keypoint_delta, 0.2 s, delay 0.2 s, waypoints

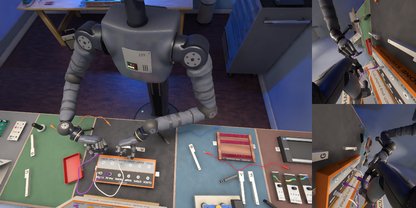R -338 810 132, 32 48 -81, 93 0 37, 0, tips 18 35 106, 19 55 108, 7 45 62, -10 43 56, -22 41 51. L -214 809 116, -23 49 -84, 97 4 -25, 15, tips 17 -25 106, 17 -68 108, 6 -43 74, -10 -40 66, -21 -39 59. Base. Camera 944, -5 88 46, 100 6 0

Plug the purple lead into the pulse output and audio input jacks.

R499519498493500499502500502t501507497i501494496m500499501r500500500l500500501 L500500500504501499495500502t500500501i500500500m500500499r500500500l500500500 B500500500
